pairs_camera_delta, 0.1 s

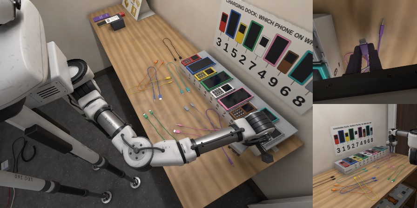R 334 185 649, 14 55 82, -77 58 -26, 15. Base. Camera 737, -13 -55 -82

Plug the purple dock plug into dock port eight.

position x=-13 y=-21 z=+16 rotation rx=-3.2 ry=-13.1 rz=-18.7 grip=-15
